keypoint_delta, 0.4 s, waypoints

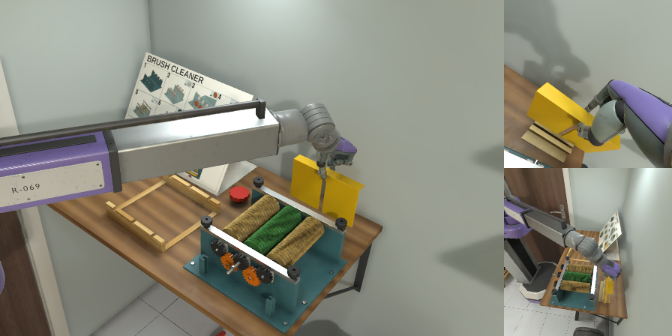R 227 769 1057, 2 100 3, 65 -4 76, 6, tips 15 28 122, 15 65 122, 7 33 79, -8 29 72, -16 30 62. Base. Camera 955, 3 59 81, 100 -5 0

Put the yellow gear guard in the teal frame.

R462406458504500505496500495t501510497i501491498m500499494r500498494l501500497 B500500500
